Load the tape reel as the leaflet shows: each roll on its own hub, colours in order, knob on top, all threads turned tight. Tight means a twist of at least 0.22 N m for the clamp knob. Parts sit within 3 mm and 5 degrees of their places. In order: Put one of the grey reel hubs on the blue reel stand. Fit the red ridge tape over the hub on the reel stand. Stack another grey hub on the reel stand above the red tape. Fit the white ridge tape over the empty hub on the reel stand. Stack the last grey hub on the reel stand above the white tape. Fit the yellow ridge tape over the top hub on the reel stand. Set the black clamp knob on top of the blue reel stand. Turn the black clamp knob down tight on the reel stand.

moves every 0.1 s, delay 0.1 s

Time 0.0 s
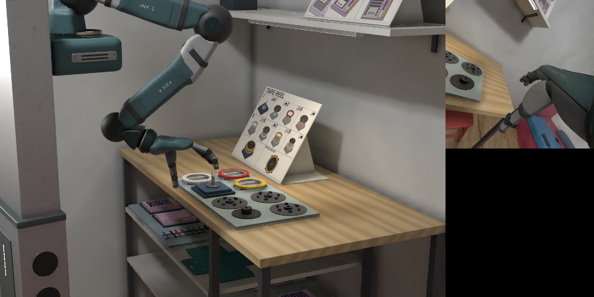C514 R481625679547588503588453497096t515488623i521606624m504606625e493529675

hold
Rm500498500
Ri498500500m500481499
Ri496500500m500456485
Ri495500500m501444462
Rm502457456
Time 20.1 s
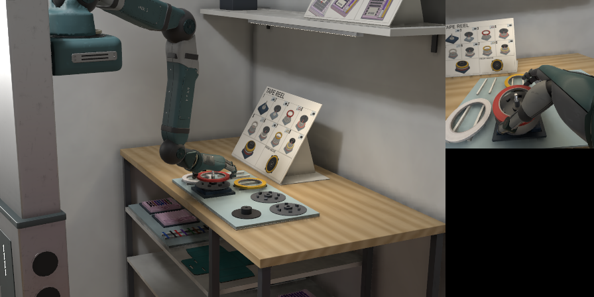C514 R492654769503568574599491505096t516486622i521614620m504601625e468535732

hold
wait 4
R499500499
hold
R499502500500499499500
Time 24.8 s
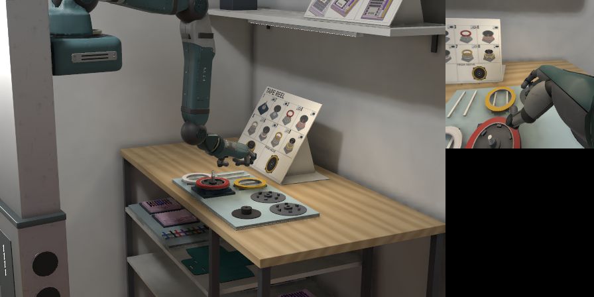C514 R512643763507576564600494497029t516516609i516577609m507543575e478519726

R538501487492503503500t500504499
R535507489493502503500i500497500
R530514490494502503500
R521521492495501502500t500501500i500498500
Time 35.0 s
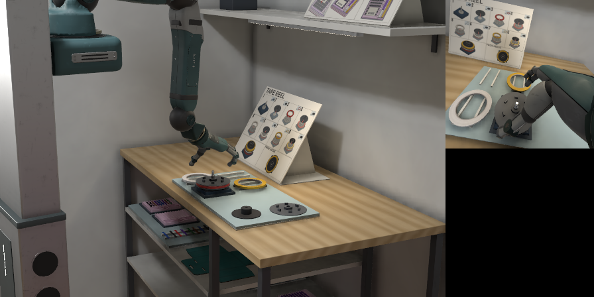C514 R491643770489586549598501520096t516473615i519622611m504612615e470511736

Rt500497496
R499499501t501502502i501493505m500495505
R495499510502498499500t500511509i501486511m500489510
R490500521504497499500t500512509i500486510m500488509
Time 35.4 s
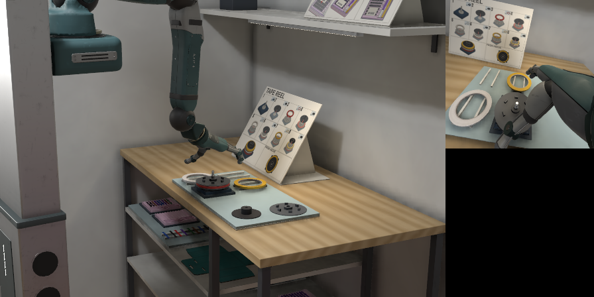C514 R491643770489586549598501520096t515465608i521629608m504629609e470511736

R486501531507497499500t500511507i500494504m500489507
R483502537510496499500t500507504i500495503m500494504
R481504539512496499500
R481507539512497499500t500497499m500501500
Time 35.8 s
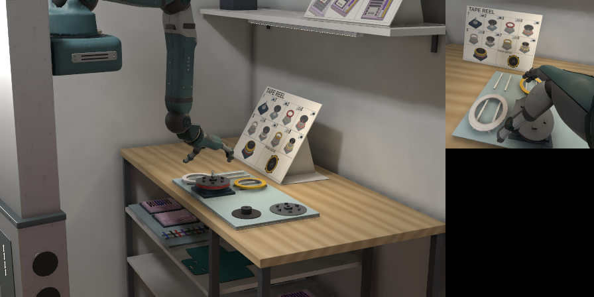C514 R485644785488580559597496525096t515479618i521616618m504615620e461518742

R485515532511497499500t500494496m500499501
R489523523508498500500t500499499
R494525512505499500500t500505501i500497501m500497501
R497523504503500500500t500510504i500493503m500496501
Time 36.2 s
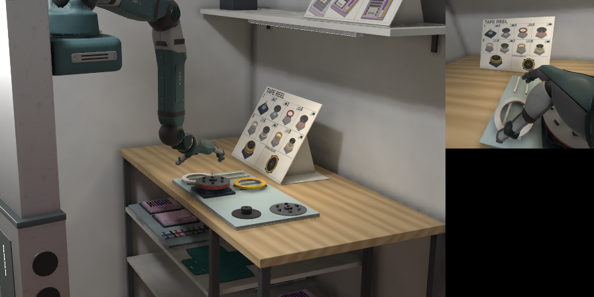C514 R479649797486572568596492528096t515475616i521614619m504615621e456528744

R499518500t500502501i500501500m500501500
R500513499t500501501i500500501m499500500
R501507500t500497499i500504498m500502499
hold
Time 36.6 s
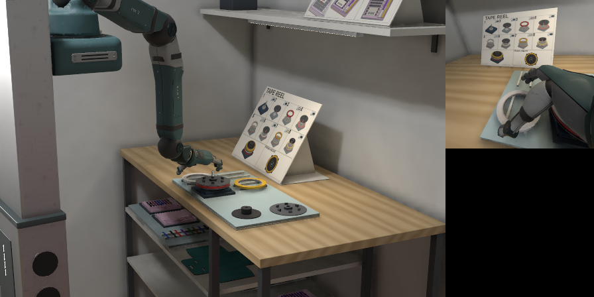C514 R478657798486570570596492528096t515481619i521612621m504614621e454537743

hold
hold
hold
R500502499
R500504499
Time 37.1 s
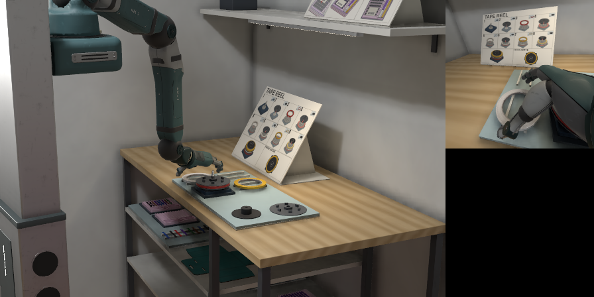C514 R479658798486570570596491528096t515480618i521614619m504614620e454538742

R501505499
R501505500
R501505500
R500505500
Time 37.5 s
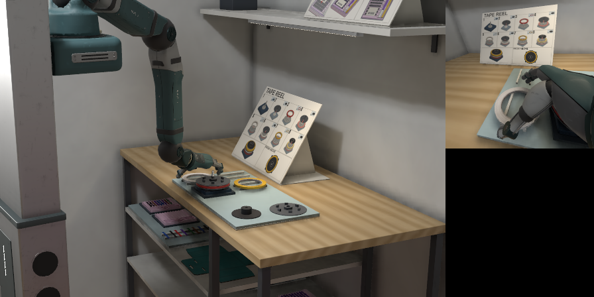C514 R479660798486570570596491527096t515480618i521614619m504614620e453540742

R500504500
R500504499
R500503499
hold
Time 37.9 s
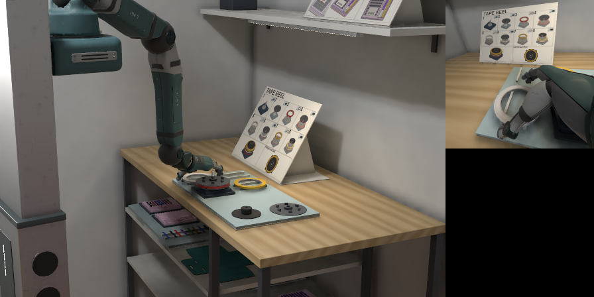C514 R479662798486570570596492527096t515480618i521614619m504614620e453543741

hold
Rt499499500m500495503
Rt500506503m500491502
Rt501513505m500490502
Rt501506503m500490502
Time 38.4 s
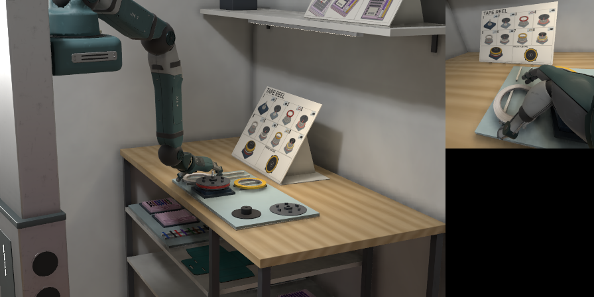C514 R479662798486570570596491527096t515480619i521614619m504610622e453543741

Rt501503502m500492502
Rt499499500m500492502
Rt498499500m499492502
Rt498502500m499491501
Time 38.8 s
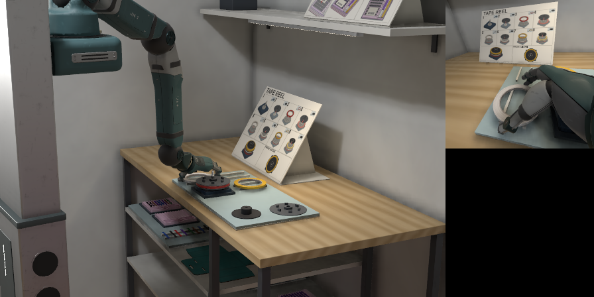C514 R479662798486570570596491527096t516485621i521614619m504602624e453543741

Rt499505501m499491501
Rm500490501
Rm500489500
hold
R500499500
R500493500
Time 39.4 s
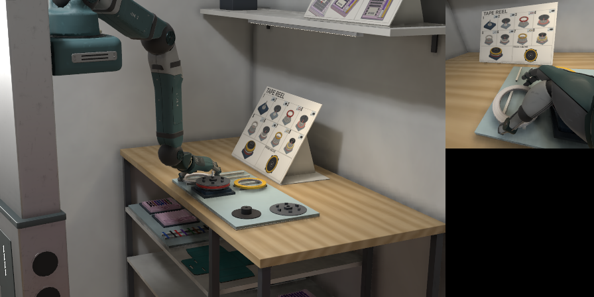C514 R479662798486570570596491527096t516485621i521614619m504600625e453543741

R500485500
R500477500
R501471499
R504467492500502500500
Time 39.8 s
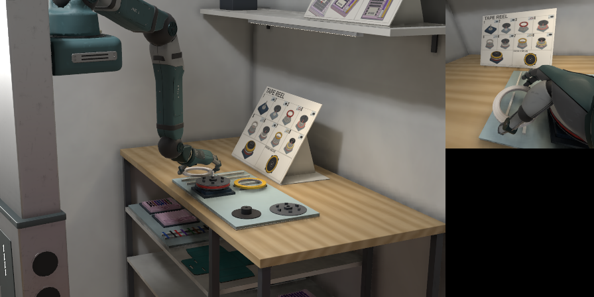C514 R479653797487570570596491527096t516485621i521614619m503599625e455533743

R508466483500503500500
R513476472500506500500
R517488463500508500500
R518497460500508500500
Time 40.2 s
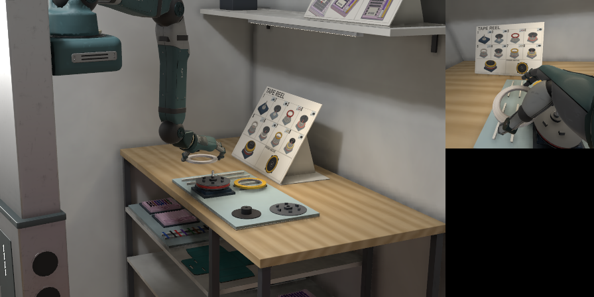C514 R484643788491571570597491521096t516485621i521614619m503599625e459523743

R517501463500508500500
R515506468501508500500
R513510473501506500500
R509515481500504500500
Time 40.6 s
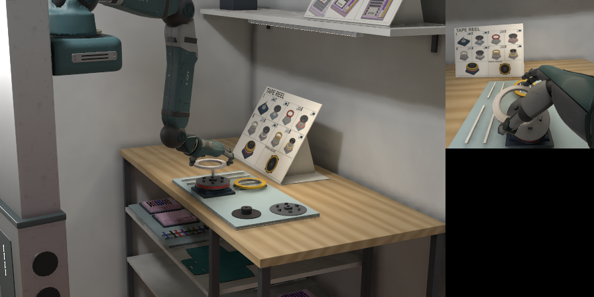C514 R491645772500570571599491509096t516485621i521614619m503599625e468525735

R505517489500502500500
R502515495500501500500
R501511498
R501506499
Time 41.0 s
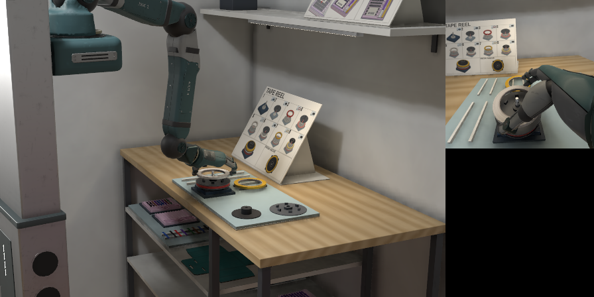C514 R492651769502570571599491506096t516485621i521614619m503599625e469531733

hold
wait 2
R500500500
R499502499501500499500
R499503499
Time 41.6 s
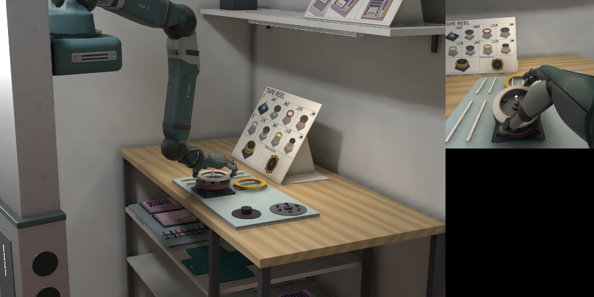C514 R493651769502570571599491506096t516485621i521614619m503599625e469531733

R499503500
R500503501
R500504500
R500504500
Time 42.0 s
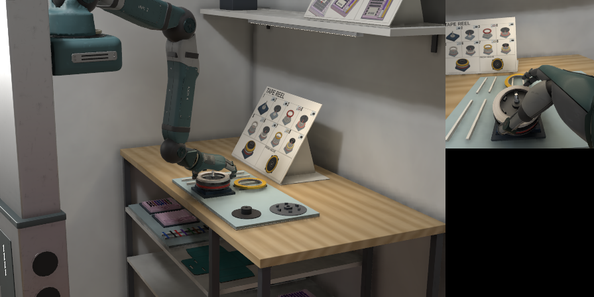C514 R492653769502569572599490506096t516485621i521614619m503599625e468533732

R500504499
R500503500
hold
R500500500
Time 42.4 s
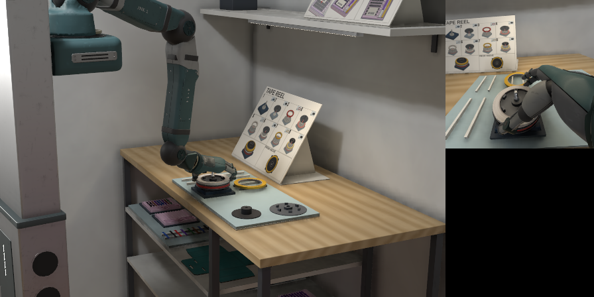C514 R492654769502569572599490506096t516485621i521614619m503599625e468535732

hold
hold
Rt499502500m501498500
R500498500t499500500m500500501
R500495500t500498498i500502498m500502500
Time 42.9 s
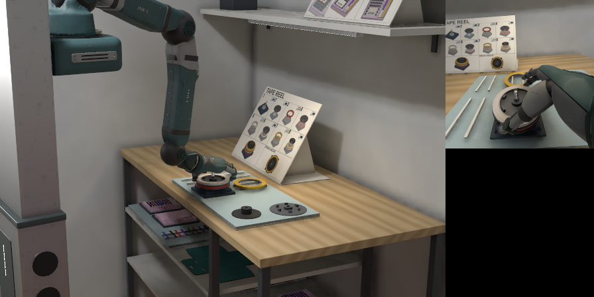C514 R492654769502569572599490506096t516485621i521614619m504600625e468535732

R500491500t500495497i500505497m500503500
R500486500t499494497i500505497m500511497
R500482500t500496499i500501500m500514495
R500480500i500497502
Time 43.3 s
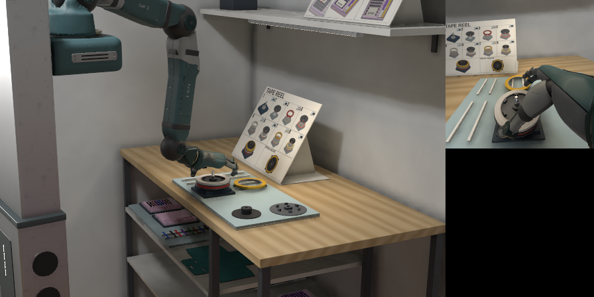C514 R492649769502569572599490506096t515479618i521618617m503610623e469529733

R500481500m501505497
R500488500t500501500
hold
R500499501
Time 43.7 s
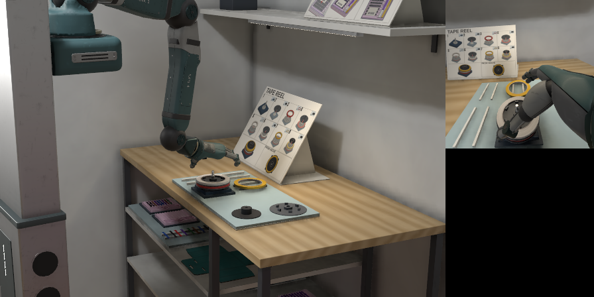C514 R492643769502569572599490506096t515479618i521615619m504615620e470524734

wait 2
Ri499499501m500493501
Rt500503502i497496503m500466499
Rt500506504i495493504m501438478
Rt500508505i495492504m502440463
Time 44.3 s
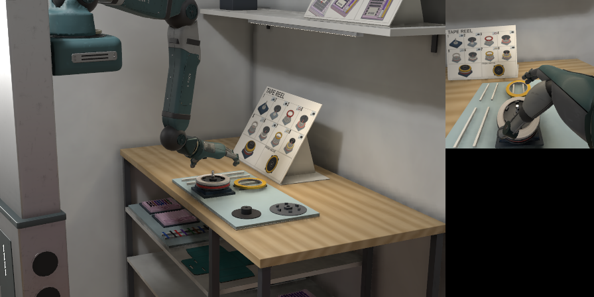C514 R492643769502569572599490506096t515480619i519613620m504595621e470524734

Rt500508504m501463460
Rt500504501m501488475
Rm501496488
Rm500499494
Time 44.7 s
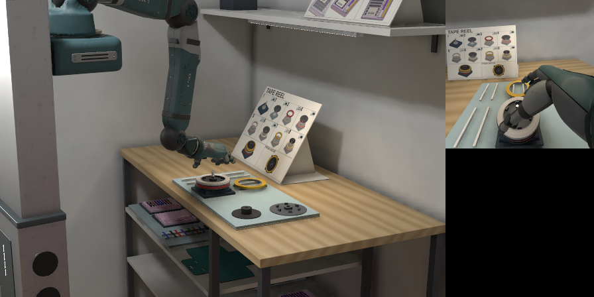C514 R492643769502569572599490506073t515488623i515606623m506545580e470524734

R501500499t500508502i500494502
R509500493499502500500t500514502i500488502
R518500486499505501500t500515501
R527499479498507501500i500488498
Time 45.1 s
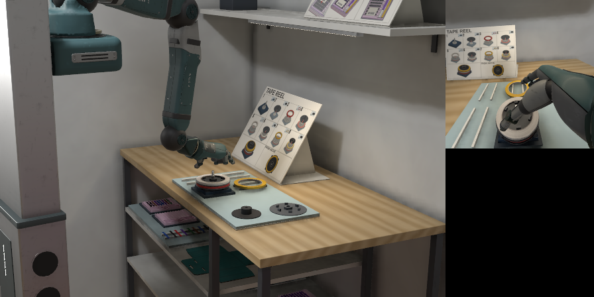C514 R495643767504570571599490504060t515496624i515597626m506544574e472523732

R532499475497508501500i500490492
R536500472497509502500i500488486
R539500470496510502500i501489484
R541499468495509502500t501504494i501490489
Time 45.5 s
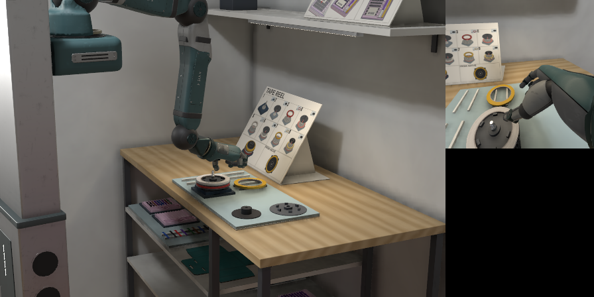C514 R507643758510572568600492494044t515505625i515583618m506544574e478522725

R541499467495509503500t501510486i501490495
R541499468496509503500t501511483i501491499
R541499468496509503500t500509487i501495500
R541500468496508504500t500509494i500497500
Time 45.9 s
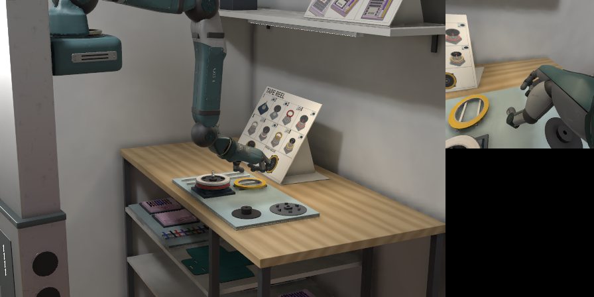C514 R524643745516577562598496481028t516514613i517571608m506544574e485518714

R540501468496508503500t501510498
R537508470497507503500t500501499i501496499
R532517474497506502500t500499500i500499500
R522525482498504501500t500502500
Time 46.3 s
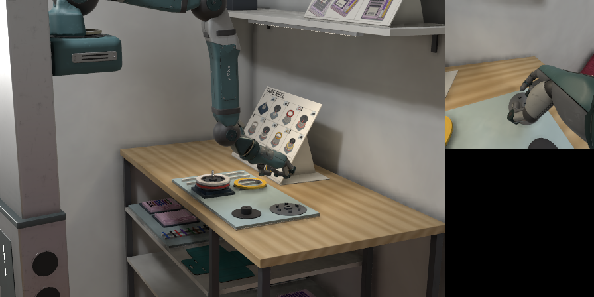C514 R543646731518581556595500469018t517523606i518567607m506544574e490520702

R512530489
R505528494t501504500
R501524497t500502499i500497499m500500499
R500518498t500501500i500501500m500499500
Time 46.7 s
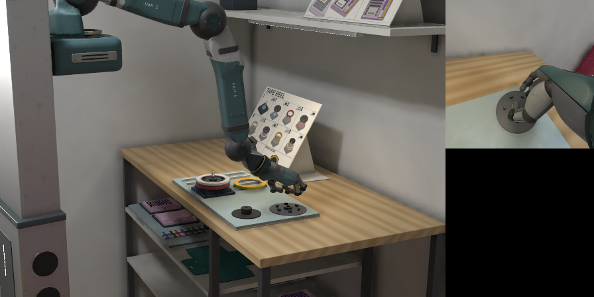C514 R547658728519582554594500466015t517525607i517567608m506544574e489532700

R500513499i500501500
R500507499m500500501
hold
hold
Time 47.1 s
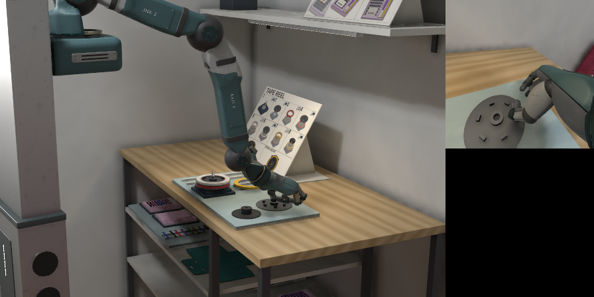C514 R547662727519582554594500466014t517526607i517568608m506543574e487536699

hold
hold
R495497506500499500500
R489494512500497500500
R485495516500496500500
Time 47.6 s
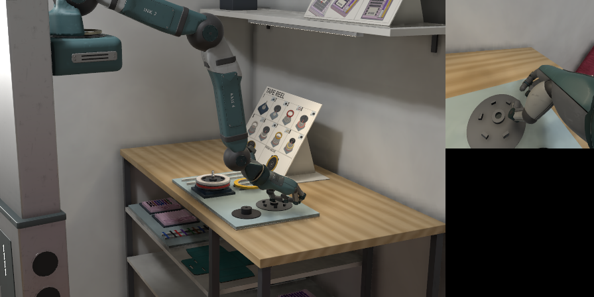C514 R545661729518582554595500468015t517526607i517568608m506544575e487535701

R484498518500496500500
R485501516500496500500
R488502514500497500500
R491504509500498501500
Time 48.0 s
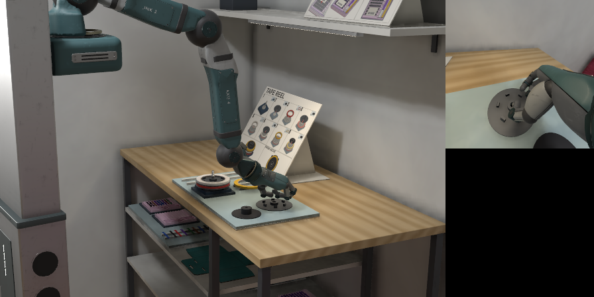C514 R540661735516582555596499473015t517526607i517568608m506544575e486534704

R495505506
R498504503500499500500
hold
hold
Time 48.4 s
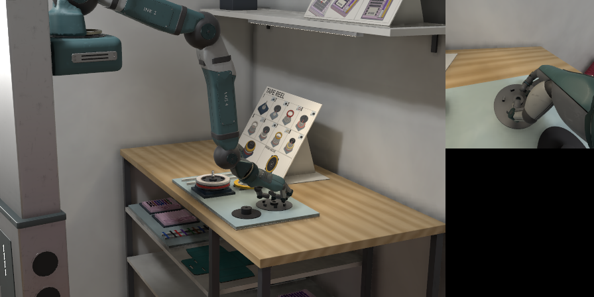C514 R538663738514582555597500475015t517526607i517568608m506544575e485535706

R500499500
hold
R500502500
R501504500
R501505500
R500505500
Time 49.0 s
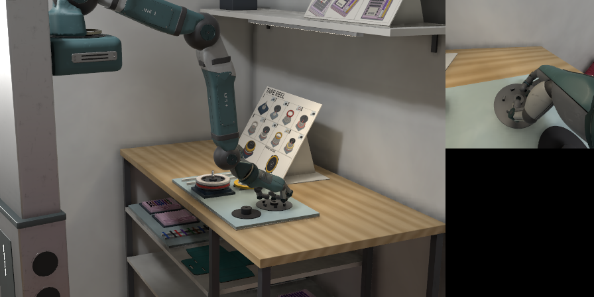C514 R538664738514582555597500475015t517526607i517568608m506544575e485536706

R499505500
R500505500
hold
hold
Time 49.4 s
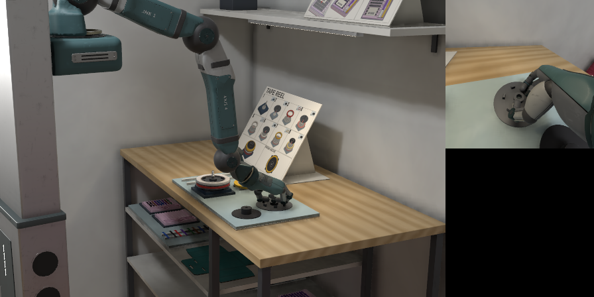C514 R538666738514582555597500475015t517526607i517568608m506544575e484538706

hold
Rt501505500i501495500
hold
Ri500495500
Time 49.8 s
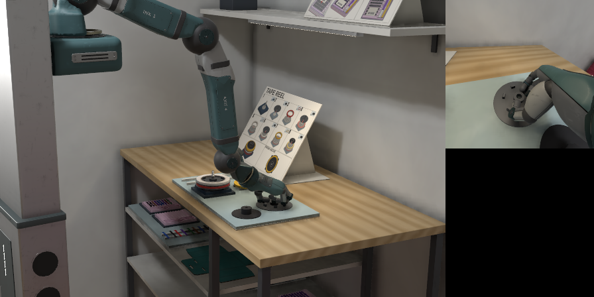C514 R538666738514582555597500475012t517528607i518566608m506544575e484538706

Rt500501500
Rt500501498i500497498m500500499
Rt500505496i501493496m500500497
Rt501509495i502491495
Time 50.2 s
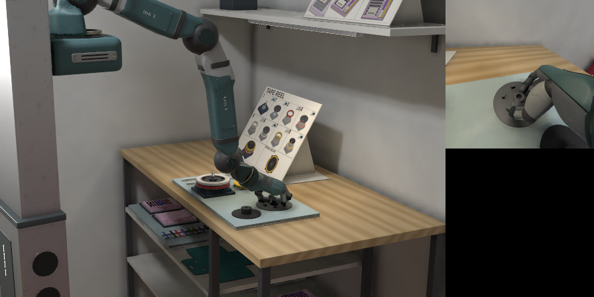C514 R538666738514582555597500475010t517529607i518564608m506544574e484538706

Rt500506497i501494497m500500497
Rt500504498i501495498m500500497
Rm500500497
Rt500505498m500500497
Rt500506497i501492497m500500497
Rt500507497m500500497
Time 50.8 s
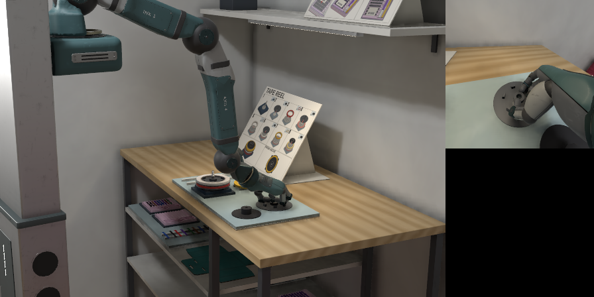C514 R538666738514582555597500475010t518529607i518564608m506544568e484538706

R500496500m500500497
R500489500t500508497m500500497
R500479500i502491496
R500472500m500501498
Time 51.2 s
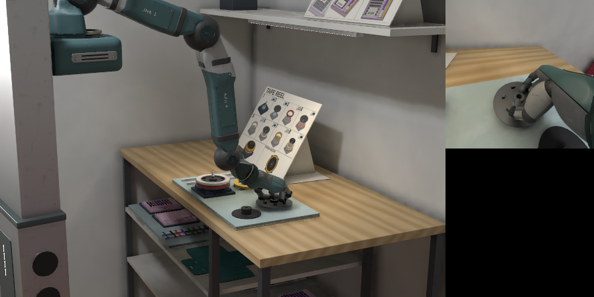C514 R538663738515582555597500475010t518529607i518564608m506544565e485536706

R497466503t501509496i502490496
R492460507500498500500t501510495i502490495
R482465513500496500500
R471477521500493500500
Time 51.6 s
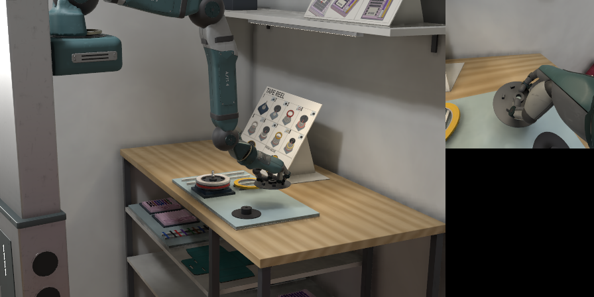C514 R534646740513582556597500478010t518529607i519563608m506545563e488517709

R463489527500491500500
R460496530500490500500
R459500531500490500500
R459501530500490500500
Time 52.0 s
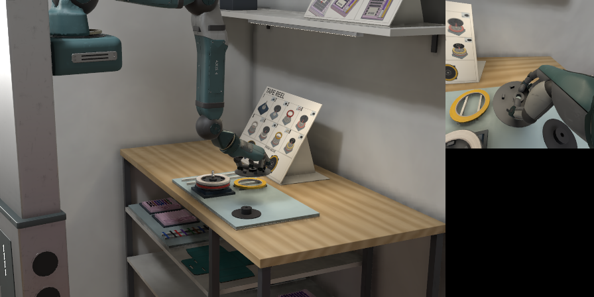C514 R520643750507582557599499489010t518529607i519563608m506545563e484514717

R459500529500490501500
R461500529500490500500
R465500526501491500500
R468501523501492500500
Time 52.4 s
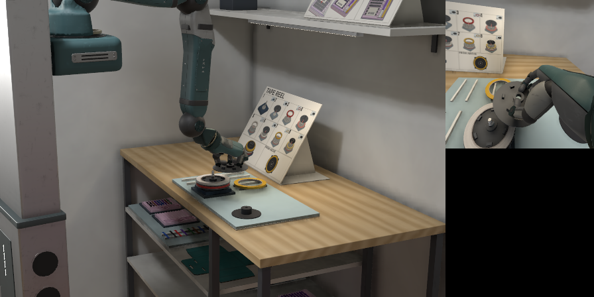C514 R503643761498582557600499504010t518529607i519563608m506545563e477514727

R473502520500493500500
R478505516500494500500
R485507511500496500500
R491509506
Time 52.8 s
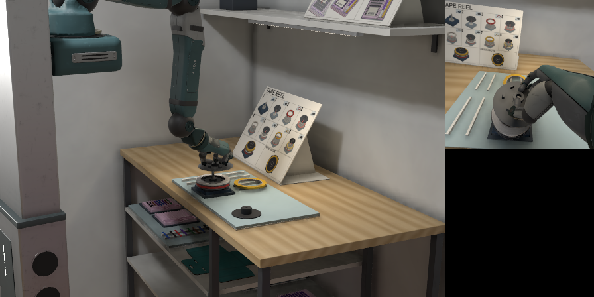C514 R492645769493582557599499514010t518529607i519563608m506545563e470516735

R496508503500499501500
hold
hold
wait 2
R501501500499500500500
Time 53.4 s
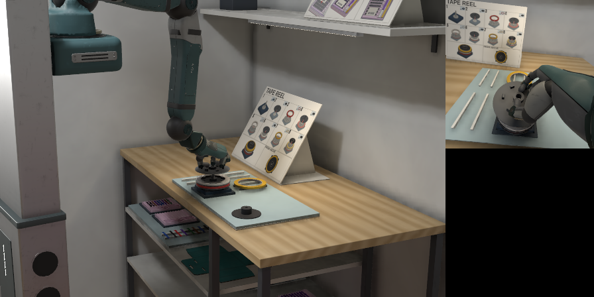C514 R491647770492582557599500515010t518529607i519563608m506545563e469518735

R502503500499500501500
R501504500499500501500
R500505499
R500505499
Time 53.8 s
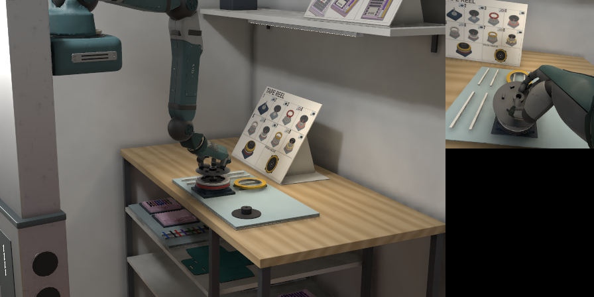C514 R491649770491583555599501515010t518529607i519563608m506545563e469519735

R500505500
R501505500
R501505500
R500505500
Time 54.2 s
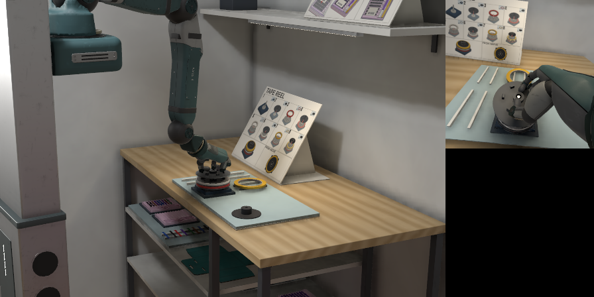C514 R492651770491583555599501515010t518529607i519563608m506545563e469521735

R499505499
R500505499
R501505500
R500505500
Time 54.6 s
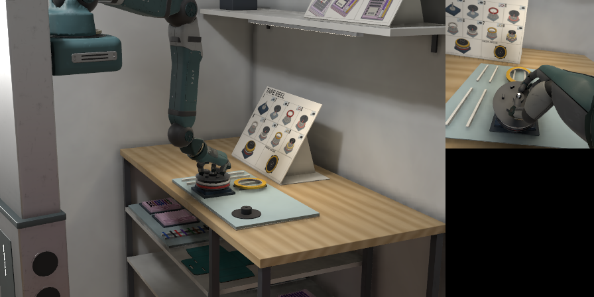C514 R491653770491583555599501515010t518529607i519563608m506545563e469523735

R500504500
hold
hold
Rt501508497i501492496
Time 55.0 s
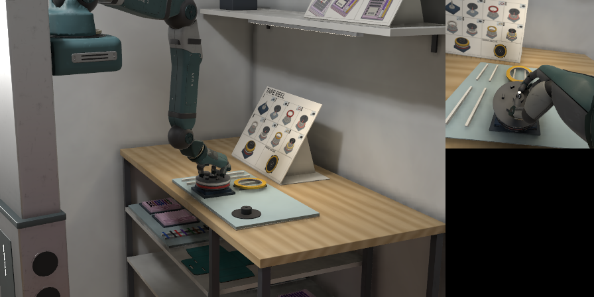C514 R491654770491583555599501515010t518529607i519563608m506545563e469524735

R500498500t500503499i500497499
R500495500t500499500i500501500
R500491500t500496500i500504500
R500485499t500495500i500506500
R500481500t499496500i499505500m500499503
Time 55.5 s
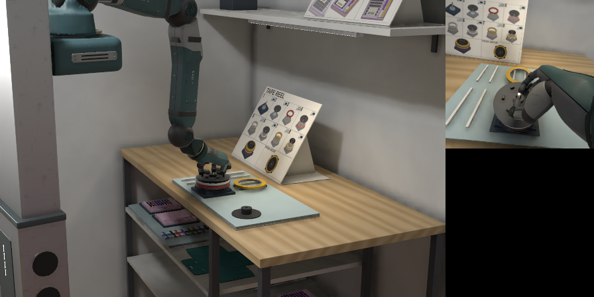C514 R491652770491583555599501515013t518527607i519565608m506545563e469520735

R500480500m500499507
R500481500t499500499i498501499m500498507
R500488500m500500506
Rm500500505
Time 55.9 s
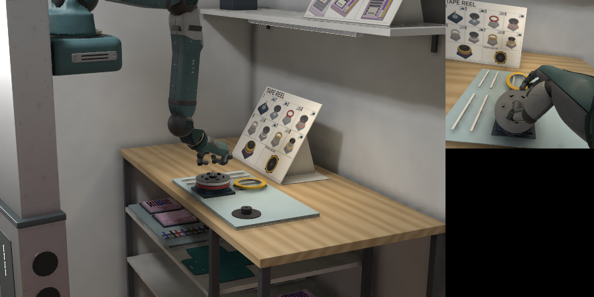C514 R492644770491583555599501515017t517524607i518569608m506543569e470514735

hold
hold
Rt500499502i500502502m500500502
Rt501489510i499514506m500502511
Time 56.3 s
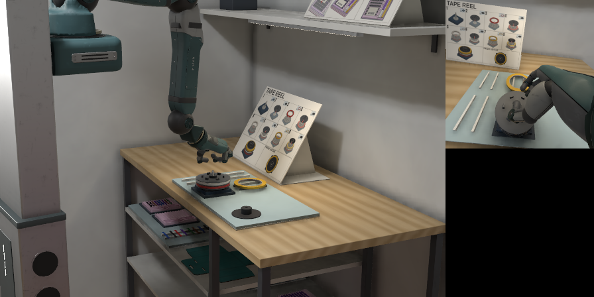C514 R491643770491583555599501515017t517524606i517569607m506543574e470513735

R500499500t501470515i500536508m498526535
Rt499452506i502549501m498565538
R500500500t495451492i505539496m498580522
Rt495467486i505524492
